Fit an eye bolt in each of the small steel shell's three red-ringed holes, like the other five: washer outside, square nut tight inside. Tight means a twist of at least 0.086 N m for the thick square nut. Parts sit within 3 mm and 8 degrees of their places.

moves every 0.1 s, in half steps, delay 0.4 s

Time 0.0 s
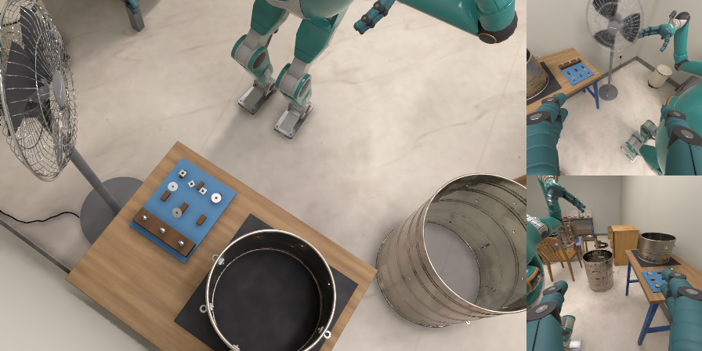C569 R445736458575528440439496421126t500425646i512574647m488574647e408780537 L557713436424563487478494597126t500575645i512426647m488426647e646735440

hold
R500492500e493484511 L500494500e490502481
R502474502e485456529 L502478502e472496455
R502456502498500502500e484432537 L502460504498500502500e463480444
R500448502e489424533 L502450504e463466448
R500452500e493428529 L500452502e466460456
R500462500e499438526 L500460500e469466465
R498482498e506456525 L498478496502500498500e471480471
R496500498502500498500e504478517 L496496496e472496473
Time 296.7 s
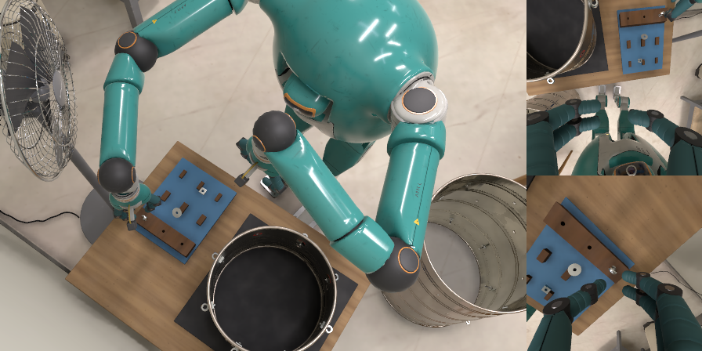C569 R437793337500600500403500476022t500480645i512519647m488519646e438735413 L509742347494599510429489569032t500525629i512476630m488476630e563706290

R500512498
hold
hold
Rt500504500i500496500m500496500
Rt500505500i500495500
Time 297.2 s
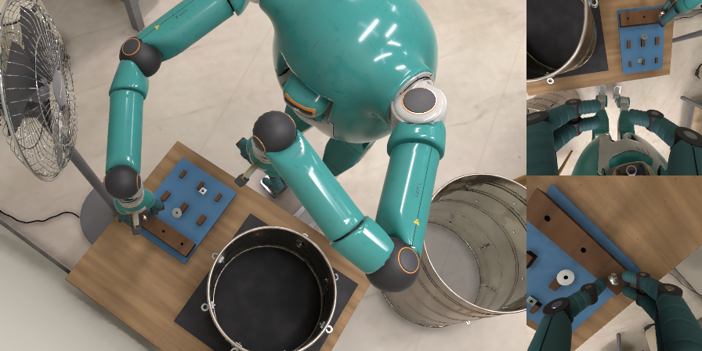C569 R437802337500600500403500476022t500480645i512519647m488519646e439740412 L509742346494599510429489569032t500525629i512476630m488476630e563706290

Rt500505500i500495500m500496500
Rt500505500i500495500m500496500
Rt500505500i500495500m500496500
Rt500505500i500495500m500496500
Rt500505500i500495500m500495500
Rt500505500i500495500m500495500
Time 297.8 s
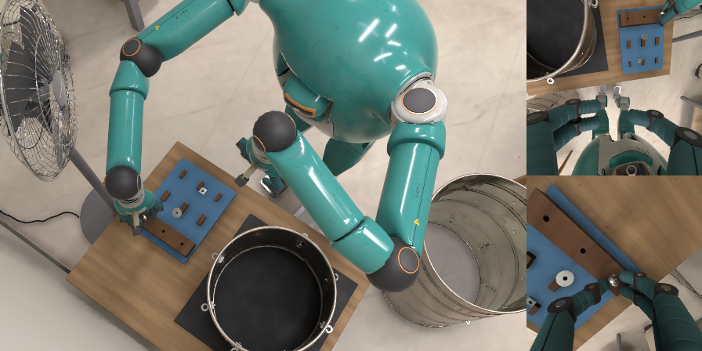C569 R437802337500600500403500476013t500485645i512514647m488515646e440740412 L509742346494599510429489569032t500525629i512476630m488476630e563706290

Rt500505500i500495500m500495500
Rt500501500i500498500m500495500
Rt500503498i500497498m500499499
Rt500508496i500493497m500497498
Rt500513494i500490495m500494497
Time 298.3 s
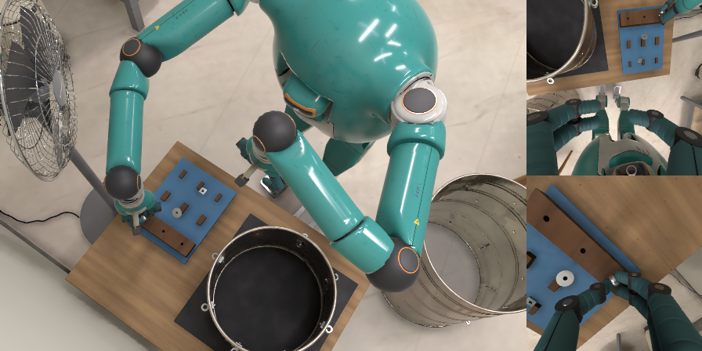C569 R437802337500600500403500476000t500492646i512508647m488508646e439740412 L509742346494599510429489569032t500525629i512476630m488476630e563706290

R500498500t500512494i500489495m500494497
R500492500i500488495m500494498
R500486500t500511495m500495498
R502478500t500511495
R502472500 L498502500
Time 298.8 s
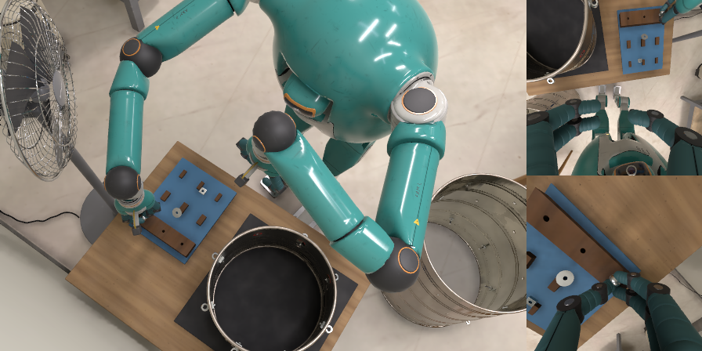C569 R437802337500600500403500476000t500495645i512508647m488503645e439740412 L509742346494599510429489569032t500525629i512476630m488476630e563706290

R500464500 L494510499500496498500
R502458502m500495498 L488520499502494496500
R509450511491502491500 L478530496503492494500
R518444524482504480500e466492557 L472540495503490492500
R525446537473506471500e462504583 L466548497503486490500
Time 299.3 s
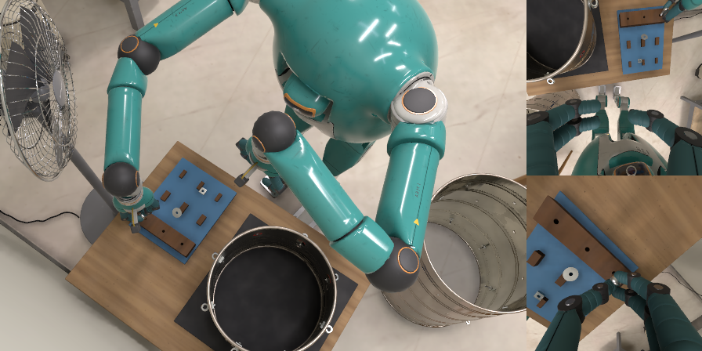C569 R437796337500600500403499476000t500495645i512508647m488503645e439738413 L509742346495599510428489569032t500525629i512476630m488476630e563706290

R530450543467506465500e466518599 L462554496505484490500
R532450547466508460500 L459560492505482488500
R534452547466508460500 L457564492505482488500
R534450545466508460500 L455564492505484488500
R534452544466506460500 L455560492503484490500
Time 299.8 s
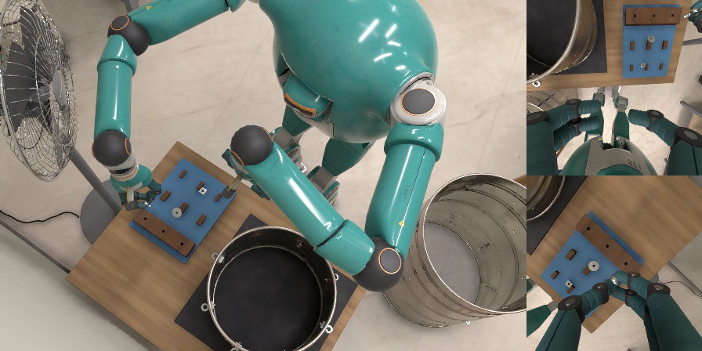C569 R442783343515598484403511478000t500496645i512508647m488503645e432736424 L502752346501599512421493561032t500525629i512476630m488476630e558711291

R532452541466506460500 L453558491503484490500
R532452541466508460500 L449558491505484490500
R529454535465508462500 L447556491505484490500
R527454531463508462500 L447554491503484490500
R525454529464506460500 L447554491503484490500
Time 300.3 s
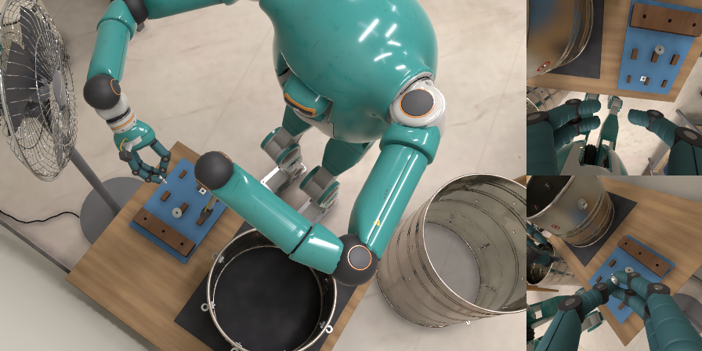C569 R452769354545576453411538477000t500496645i512508647m488503645e429743451 L490769344509598518412500547032t500526629i512476630m488476630e549720295

R524454526466506460500 L445552491503486490500
R524456522466508460500 L443550490503486492500
R522456520464508460500 L443548490503486492500
R522454520464508460500 L445548489503486492500
R520456520465508462500 L449544489503488492500
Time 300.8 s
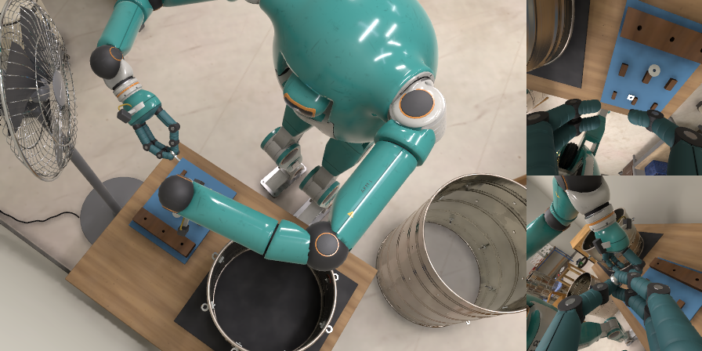C569 R461753363561533428428560466000t500496645i512508647m488503645e438758475 L474785341517595525406509533032t500526629i512476630m488476630e535729305

R520460518469506467500 L455538492503490494500
R517466516473506471500 L462530494500490496500
R513474509478504478500 L472522495500492498500
R511482507485502485500 L482516496500496498500
R506490503491502491500 L490508497
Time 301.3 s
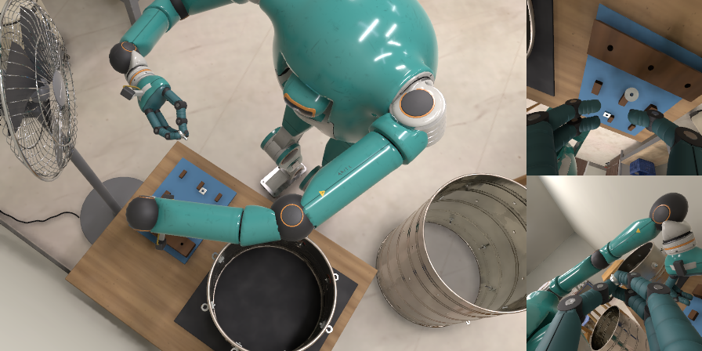C569 R467740369559488420447568450000t500496645i512508647m488503645e454777480 L459798339522592531404516522032t500526629i512476630m488476630e521734322

R502496502496500496500 L496504500498498500500
L498502498
hold
hold
hold
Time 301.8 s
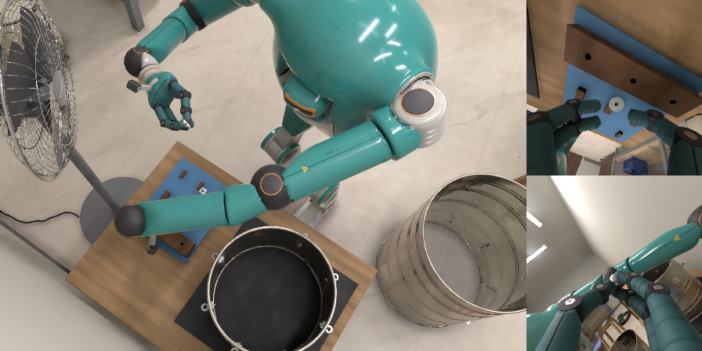C569 R469735371554470421454568443000t500496645i512508647m488503645e463784479 L455801339523592532403517518032t500526629i512476630m488476630e514734334

hold
L503512512502502500500
L506524523504504500500
L508530525504502498500
L506530521
L507526515502500500500
L505518509
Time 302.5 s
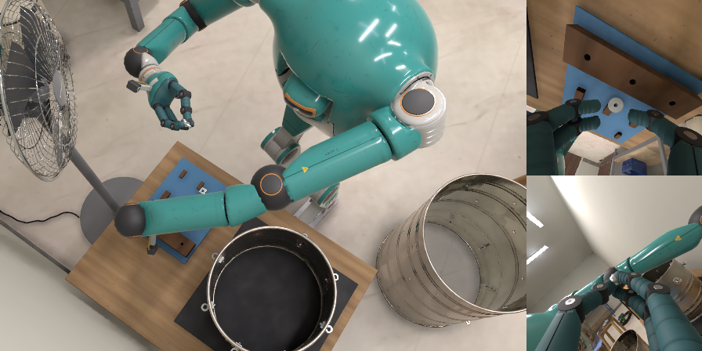C569 R469735371555470422455568443000t500496645i512508647m488503645e462784479 L455803340523592533403517519032t500526629i512476630m488476630e515735333

L502508502
hold
hold
hold
L502504502
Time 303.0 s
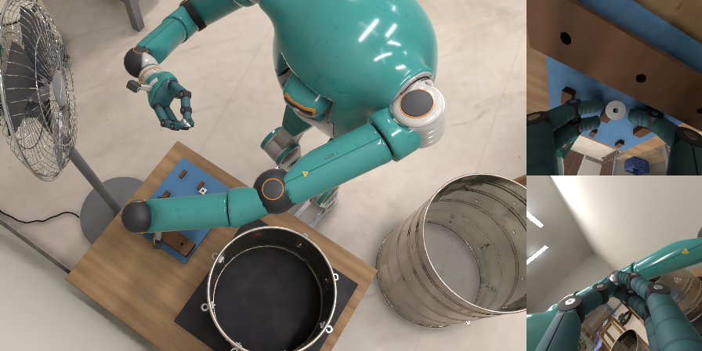C569 R469735371555470422455568443000t500496645i512508647m488503645e462784479 L457809344523591534404517520032t500525629i512476630m488476630e516739333

Lt500501501
hold
Lt500501502
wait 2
Lt500496501i500505500m500505500
L502504500
hold
Lt500498500i500505500m500505500
Lt500498500i500505500
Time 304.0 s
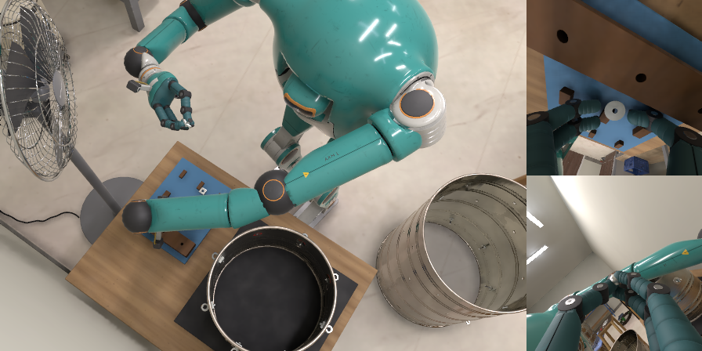C569 R469735371555470422455568443000t500496645i512508647m488503645e462784479 L457809345523591534403516520031t500524629i512476630m488476630e516739333

Li500505500m500505500
Lt500502501i500499500m500504501
Li500499500m500504501
Lm500504501
Lm500505500
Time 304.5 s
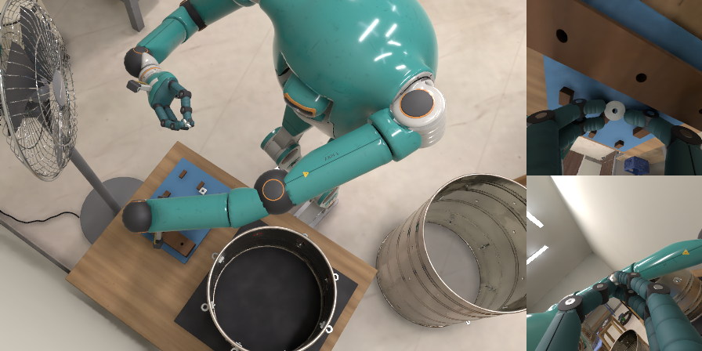C569 R469735371555470422455568443000t500496645i512508647m488503645e462784479 L457809345523591534403517520020t500520629i512483631m488482630e516739333

hold
Lt500501500m500505500
Lm500504501
Lm500504501
Lm500504501
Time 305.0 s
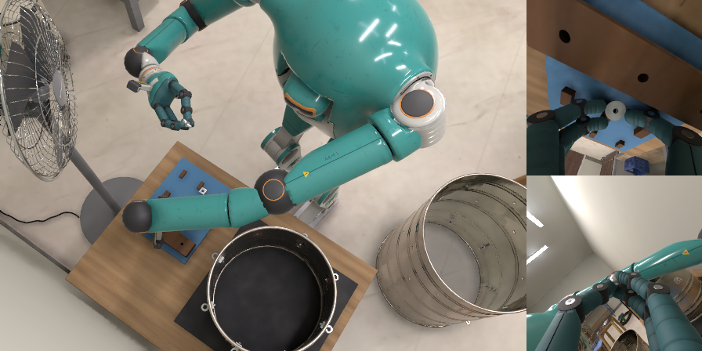C569 R469735371555470422455568443000t500496645i512508647m488503645e462784479 L457809345523591534404517520019t500521629i512482631m488487630e516739333

Lm500504501
Lm500504501
Lm500504501
Lt500497500i500501500m500499501
Lt500494499i500503499m500501500
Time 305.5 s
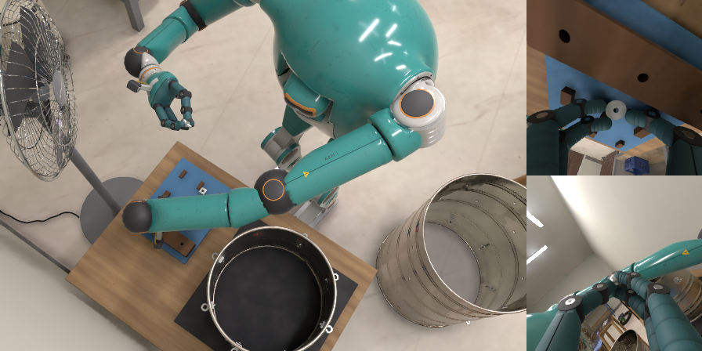C569 R469735371555470422455568443000t500496645i512508647m488503645e462784479 L457809345523591534404517520018t500522629i512482631m488491630e516739333

Li500504499
Lt500495499m500501500
hold
Lt500497499i500503499m500501500
Lm500502501
